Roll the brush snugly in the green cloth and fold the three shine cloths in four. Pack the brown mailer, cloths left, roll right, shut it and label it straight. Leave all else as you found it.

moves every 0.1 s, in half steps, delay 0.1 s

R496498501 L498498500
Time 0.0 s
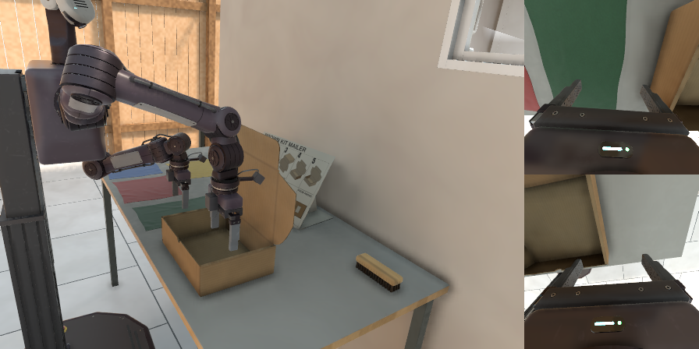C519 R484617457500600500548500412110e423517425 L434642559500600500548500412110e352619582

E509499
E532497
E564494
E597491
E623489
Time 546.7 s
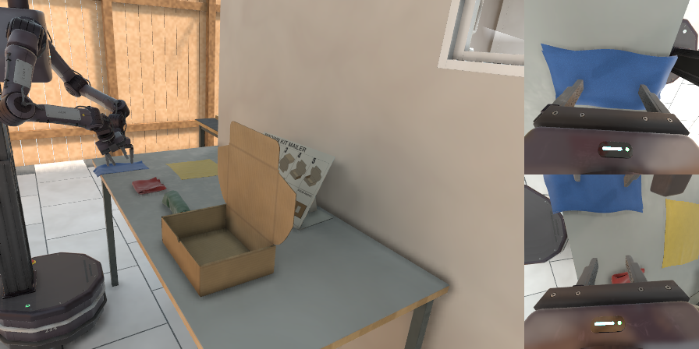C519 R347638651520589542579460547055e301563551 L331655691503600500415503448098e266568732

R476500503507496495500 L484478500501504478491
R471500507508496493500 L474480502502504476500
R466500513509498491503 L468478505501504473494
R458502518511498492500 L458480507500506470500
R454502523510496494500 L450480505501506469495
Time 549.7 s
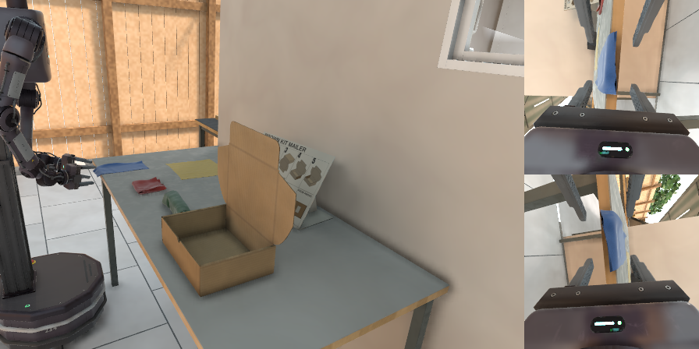C519 R309662666555519581518402511068e272576577 L297663683597519514482598490069e224581697

hold
hold
L503502499
hold
hold
hold
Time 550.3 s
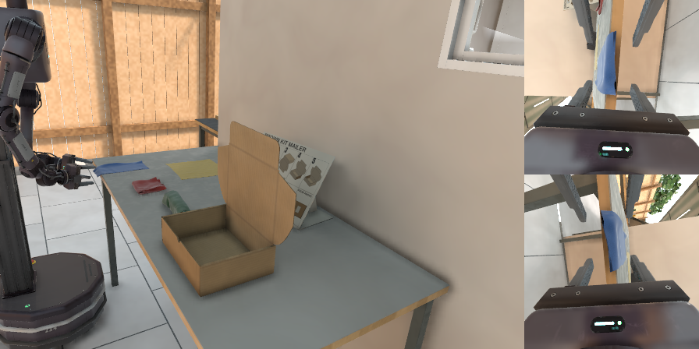C519 R309662666555519581518402511068e272576577 L298663683597519514482598490069e224581697

R507498504502500496500 L507496504501498498500
R514498508503500495500 L513494509503498495497
R519496510504500493500 L518494512504500493500
R519496510505500491497 L521494511504500493500e518500471
R519496510507500492500 L521494511504498493500e517500468
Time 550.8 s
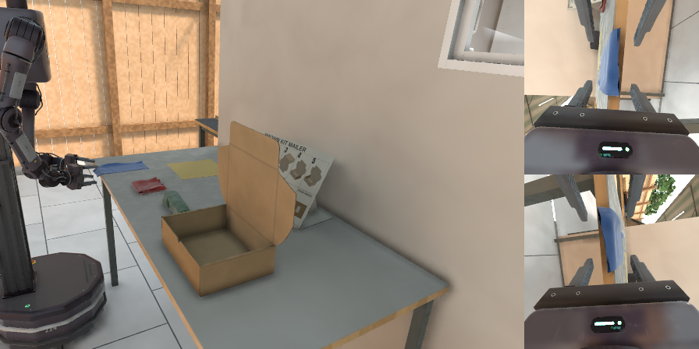C519 R312662668556514582513401508068e274578581 L302662685598514515487599492066e228581693

R516498509505500496500 L514496508503498495500e517500473
R509498505502500496500 L506498506502500496500e513500484
Le506500494
hold
R497500501
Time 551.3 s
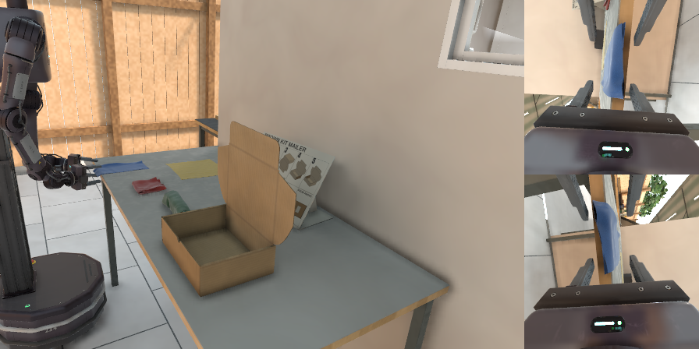C519 R315661669557510582510401506065e274579583 L304662687598511516490599493066e230581689

hold
hold
hold
R498496499 L499496497500500500497
R498492499499500502495 L499492497500500500494
R496492498 L498492499e480500524
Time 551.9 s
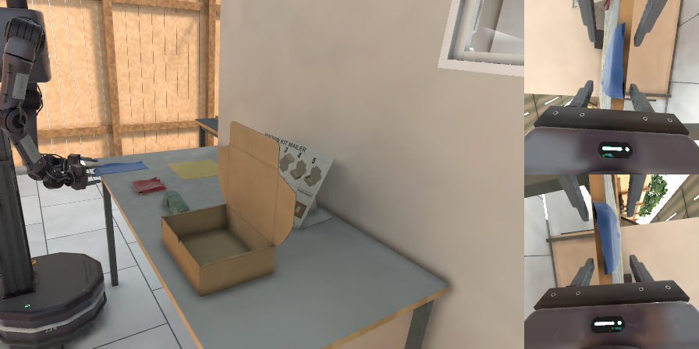C519 R315661669557511582510401506065e274578582 L304661686598511516490599493066e229581691

R496492498500502500487 L496492498501500498486e479500518
R495490497 L493490496e480498516
R494490494500500500491 L491490495500500500490e482498517
R492492493 L492490493e482496516
R493490496500500500492 L494492494500500500493e483496514
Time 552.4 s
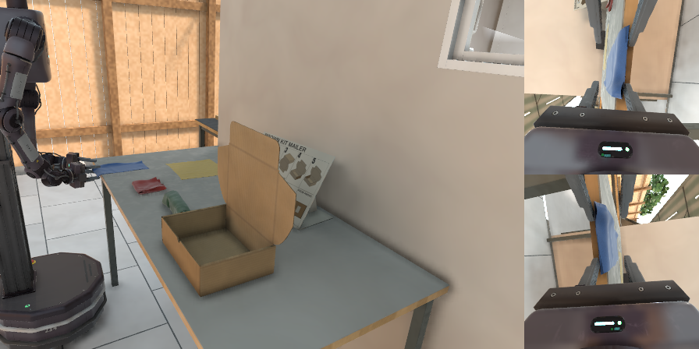C519 R314659668557511581511401507043e273577579 L302659686598511516490599493043e223581696

R498490499 L498492499e486498513
R504492502500500500495 L503492504500500500495e491498513
R507498504 L506496506e495498509
R508500507 L508498507500500500497e495500504
R508500507 L507500504e496500503
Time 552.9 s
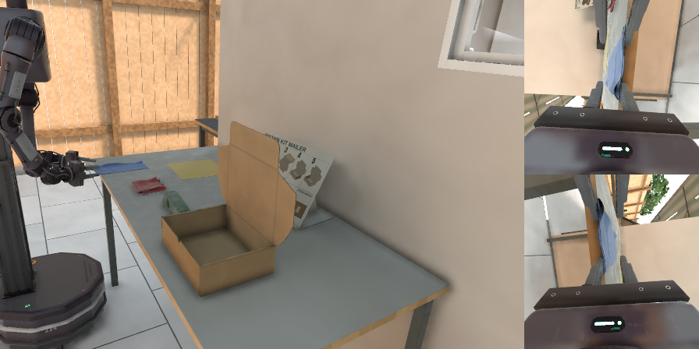C519 R314657669557512581511401507030e274577578 L303657686598511516490599493028e221581699

R505500503 L505500503e498500499
R502500501 L502500501e498500499
R500500500500500500497 L502500501
hold
hold
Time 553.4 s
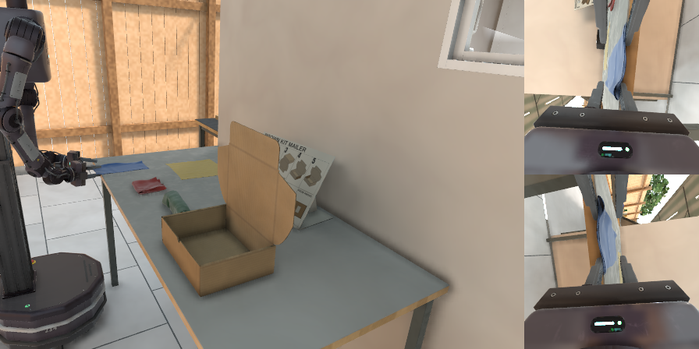C519 R315657669557512581511401507030e274577578 L304657687598511516490599493028e220581699

hold
hold
hold
R500500500500500500486 L502500501500500500486
hold
hold
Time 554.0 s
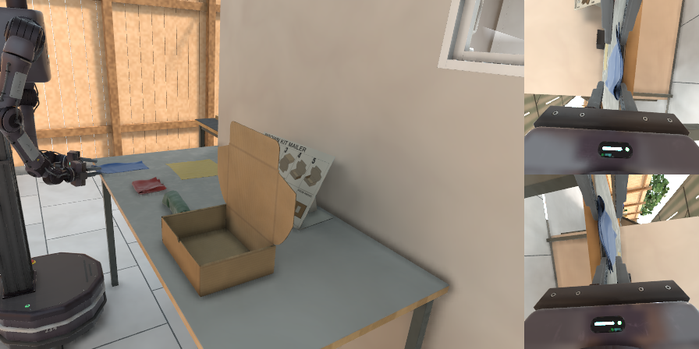C519 R315658669557512581511401507013e274577578 L304657687598511516490599493028e220580699

hold
hold
R500498500
R500498500500500500486 L503498499501500498486
hold
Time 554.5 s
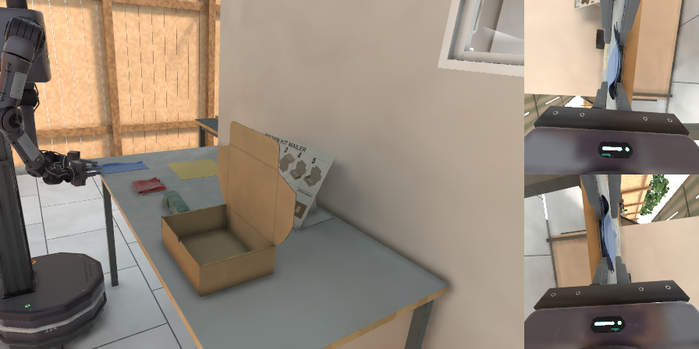C519 R315657669557512581511401507013e274577578 L304657687598511516490599494003e221581698

hold
hold
hold
hold
hold
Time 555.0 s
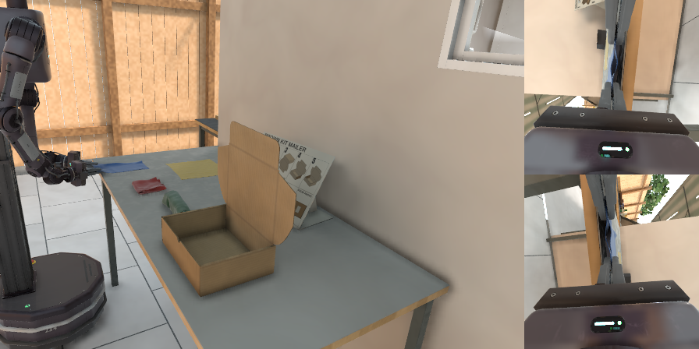C519 R315657669557512581511401507002e274577578 L304657687598511516490599494002e221581698

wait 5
R500494500497500505500 L501492503497500505500
R500486500493500510500 L501484503493500512500
R500484500491500513500 L499482502491500516500
R502482501492500514500 L499482502490502515500
R504482502491500516500 L504482502490502515500
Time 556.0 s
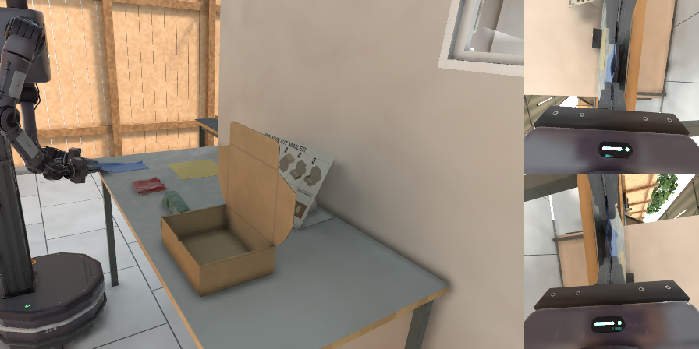C519 R315655670556520581519402512002e276574570 L304654687597521516481598488002e215578712

R504480505489498517500 L505482503490500515500
R504480505489498517500 L505480503489500517500
R505480503489500517500 L505480503488500518500
R507482504488500518500 L506480506490500519500
R509480505489500521500 L510480507487500520500
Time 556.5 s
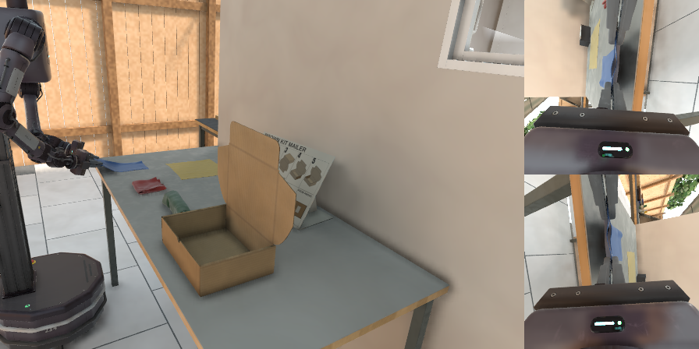C519 R317649671551537578534408522002e279570561 L306649688592538512466591478002e211573725

R510480507489500521500 L511480508487500520500
R513480509487500520500 L513478509487500520500
R519478510486500522500 L518478510486500522500
R520478513485500524500 L521478511485500524500e512478545
R522480514485500524500 L522480514485502524500
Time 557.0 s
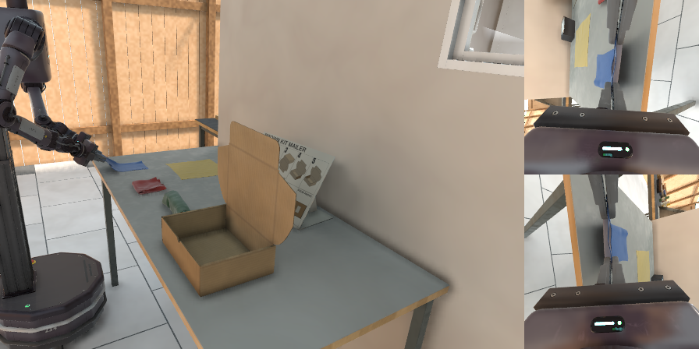C519 R321644673541556572552421532002e284569557 L310644691582557506448579467002e211567737

R524482515485500524500 L524484515485502524500
R524486515485500524500 L524486515485500524500
R524488515485498524500 L524488515485500524500
R525490516485498524500 L526490514485500524500
R527492517484500525500 L528492515484500525500
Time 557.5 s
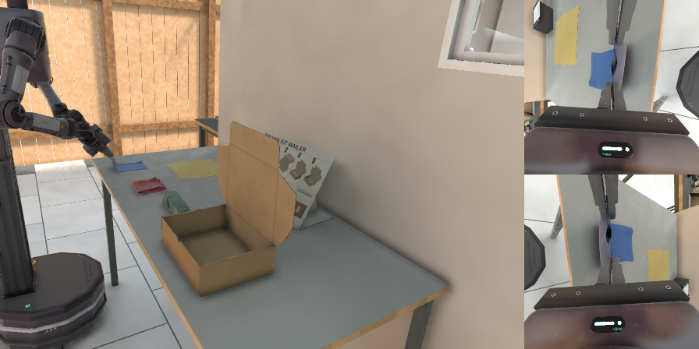C519 R328640678526574563567440543002e292571561 L317640695567574497432560457002e215562746

R529494518484500525500 L529494518484500525500
R529494518484500525500 L528494520484502525500
R529496518484500525500 L527496517484502525500
R527498517485500524500 L526498519484500525500
R527500517485500524500 L527502517484500525500
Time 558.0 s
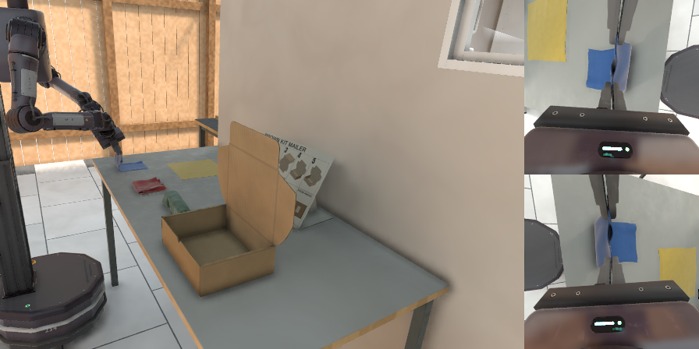C519 R337639683508586550579464550002e298579578 L326639701549586485421536450002e225563748

R527504517485498524500 L525506516485500524500
R526510519485498524500 L525510516487500525500
R526512519486500522500 L527512517488502523500
R527514517487500520500 L528514515486502522500
R525514516487498520500 L525516513486500522500
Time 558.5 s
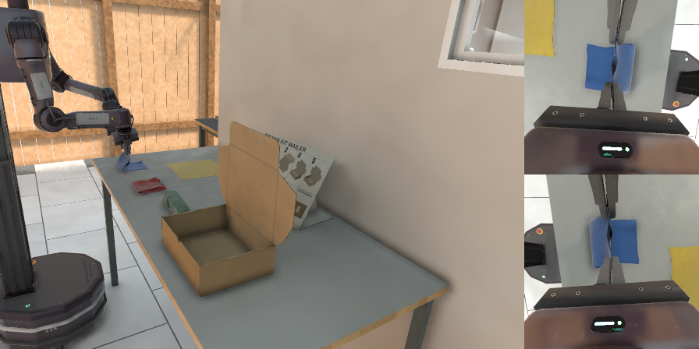C519 R345641689488592538584489553002e308580602 L334641706529592473416511447002e243566745

R522514514487498520500 L522514514487500520500
R520514513490500519500 L520514513490500519500
R518516510490500518500 L518516510490500518500
R516518509490500515500 L516518509491500516500
R514520508491500513500 L513520509491500513500
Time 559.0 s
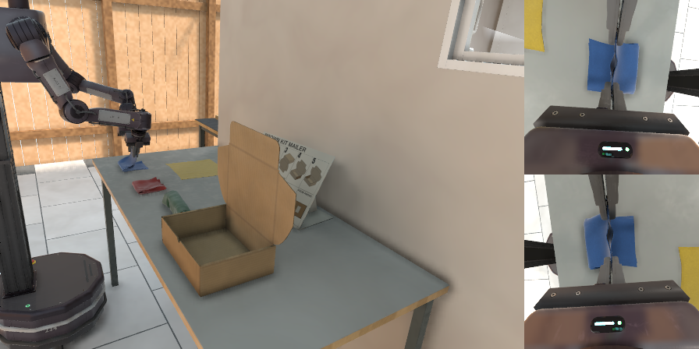C519 R351646693471591528584510554002e322573618 L340646710512592462416489447002e261564741

R514520508491500513500 L513520509491500513500
R512520507491500513500 L512520507493500512500
R512520507492502511500 L511522506493500512500
R514522503493502510500e539446550 L509524505493500512500
R506518501494500511500 L505516503494500511500
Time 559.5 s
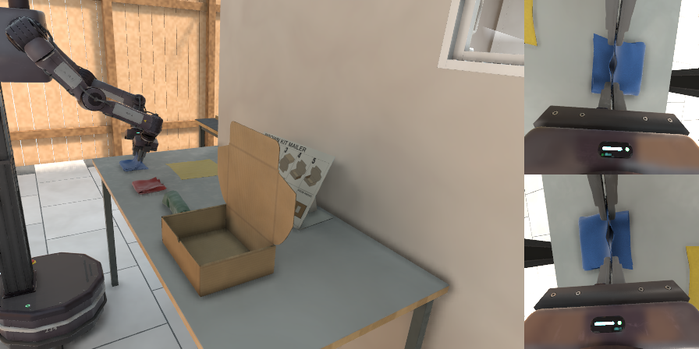C519 R356652696460589521582525552002e334560630 L344653712501589454418474449002e280558734

R495508497 L499506502
hold
R491498495
hold
hold
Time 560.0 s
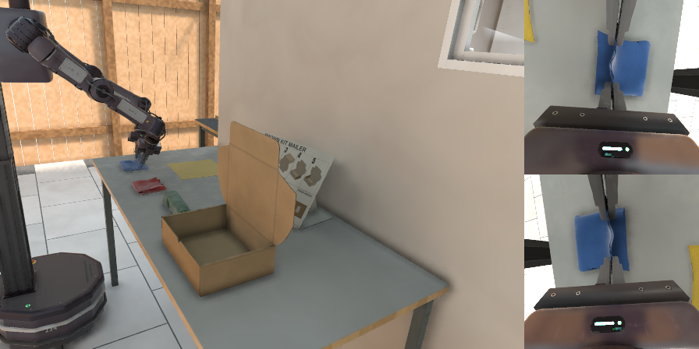C519 R356655696457588519581529551002e336556634 L345655713498588453419471449002e285555731

hold
hold
R496494495
R493492492
hold
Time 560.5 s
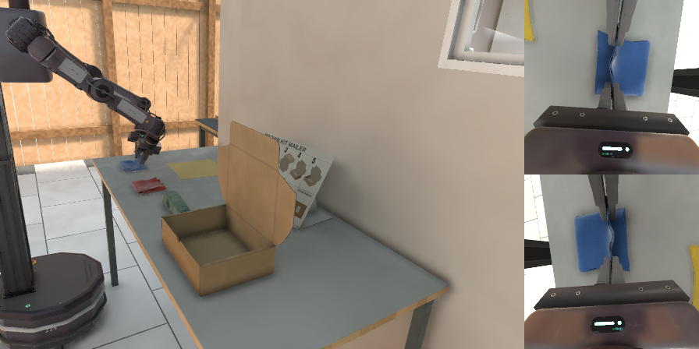C519 R356654696456588519581529551002e336557633 L345655713498588453419470449002e285555731

hold
hold
hold
R496496498498500499510 L495494497500500500510
R498494499498500499519 L495494497500500500519
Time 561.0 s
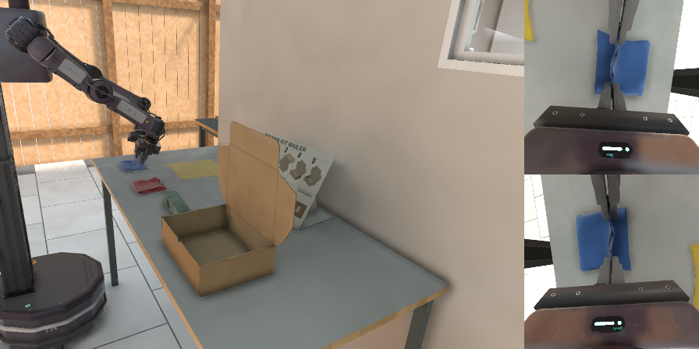C519 R356654696457588518581529551002e336557633 L345655713498588453419470449002e285555731

R499494497e502494505 L495494497
R499494497e498498504 L497492496
R496496498499500502500e500498504
Re503496504
hold
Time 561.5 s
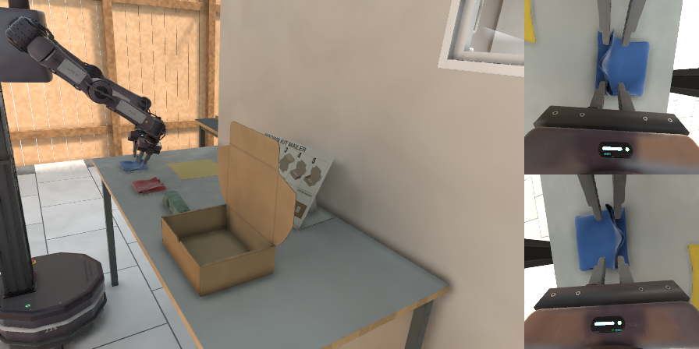C519 R356654696456588518581530551021e335557634 L345654713497588453419470449021e286555731

hold
L495496497
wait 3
R506494501504500497500 L503494504501498498500
R515492506506500494500 L513492509503498495500
R521490511507502490500e494506499 L520490513507500492500
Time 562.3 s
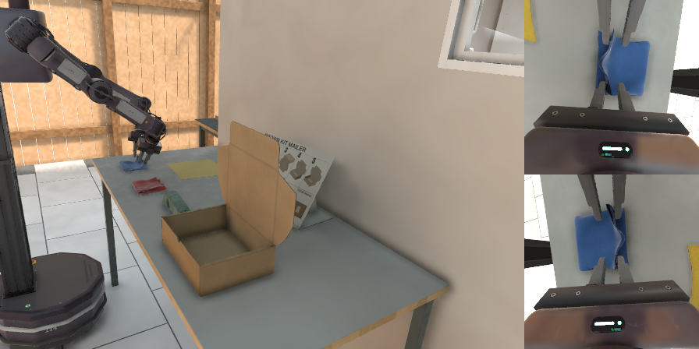C519 R358654697457588519581528551021e336557634 L347654714499588453419471448021e287554730

R525488513508502489503e489512494 L522488514508500489503
R520484509509500484500 L517482514510500485500
R517476502510500482507 L505476512510500485507
R512466495512500482500 L499466515510500481500
R511460488512500482506 L495460518510500481503
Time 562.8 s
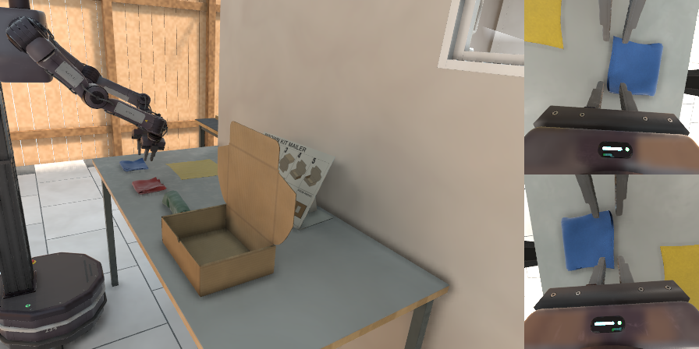C519 R365650700469591527584513552028e329566627 L352650719510591461416486447028e274559739

R510462482510500485500 L491462516510500482500
R511468479509500487500 L491466516508500486500
R512472477508500489500 L488472518508500489500
R512474474507500492503 L485474519507500490503
R509478475504500493500 L482478517505500491500
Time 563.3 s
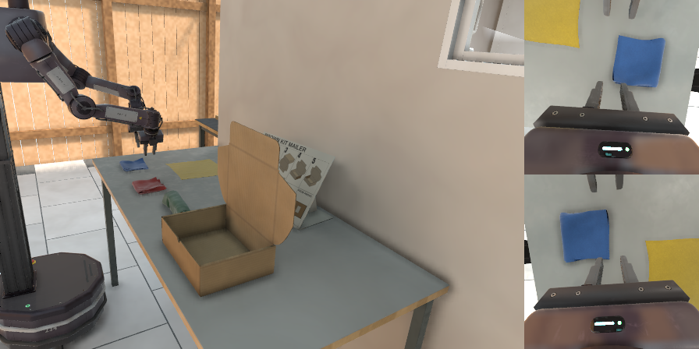C519 R368641695482592535585497553034e323573617 L349641724523592469416503446034e260560747

R507480474505500491500 L479480518504500493500
R507484474506500494500 L480482516504500493500
R505486478505500496500 L482486513503500495500
R503492486502500496500 L490492506502500496500
hold
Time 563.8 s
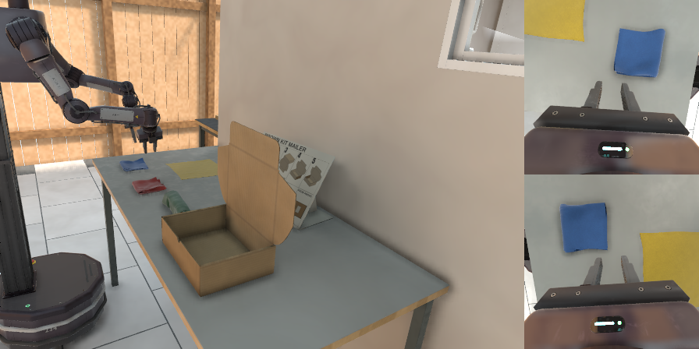C519 R370636689488591539584489552034e320575612 L345636729528592472416510446034e251560751

L498500499
hold
hold
hold
L496496498
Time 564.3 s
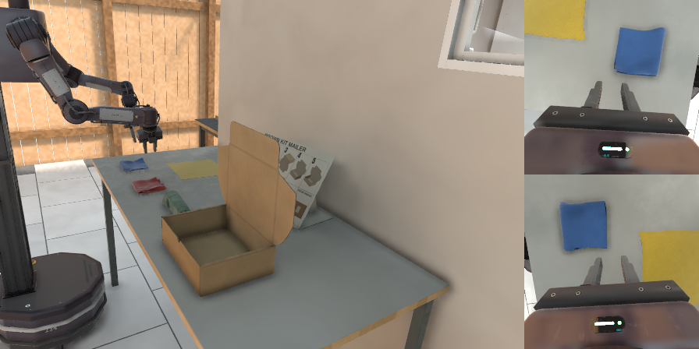C519 R370636689488591538584489553034e320575612 L345636729529592472416510446034e251560751

R500500500 L495496497
hold
hold
hold
B502498500
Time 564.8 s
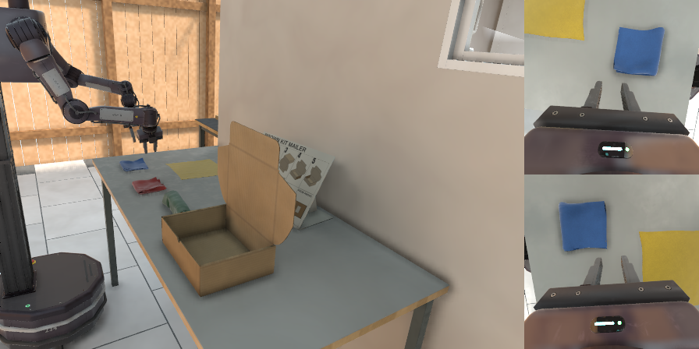C519 R370637689488591538584489553034e320575612 L344636729529592472416510446034e250560751

L499498497 B508494500
B518488500
B527482500
B534476500
B539472500
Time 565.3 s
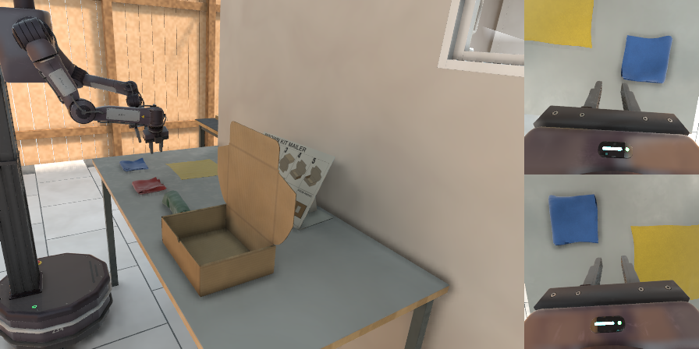C519 R383637688488592538584489553034e334575611 L357636727529592472416510446034e265560749

B543470501
B544469501
B543470500
B540472500
B535476500
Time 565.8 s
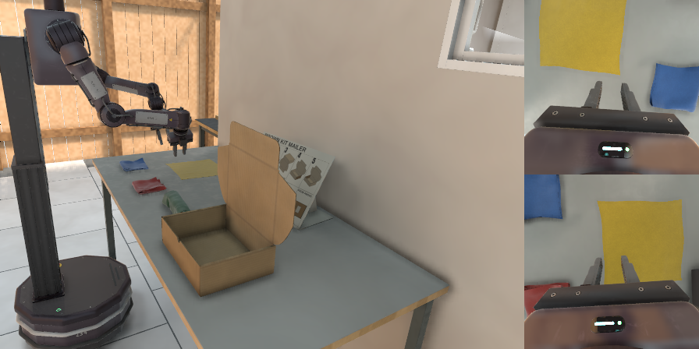C519 R413637684487591538584489553034e362575607 L386636724529592472416510446034e292560746

B529480500
B522485500
B513491500
hold
hold
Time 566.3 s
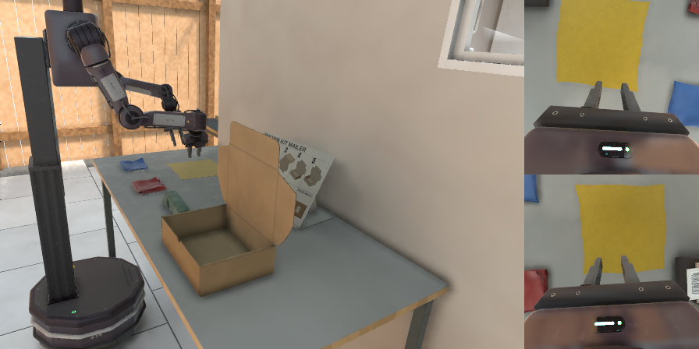C519 R425637683487591539584490553034e374575606 L399636722528592472416510446034e304560745

R493496501
hold
hold
hold
hold
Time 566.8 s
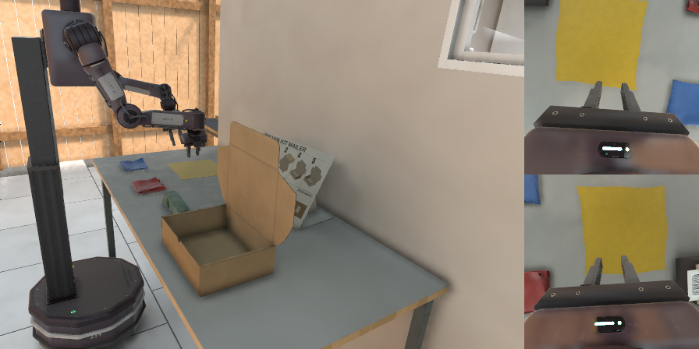C519 R424637683487592538584489553034e374575606 L398636723529592472416510446034e304560745

hold
hold
hold
R513506498496500500500 L512506502503500504500
R526516498490502497500 L528516504507500508500
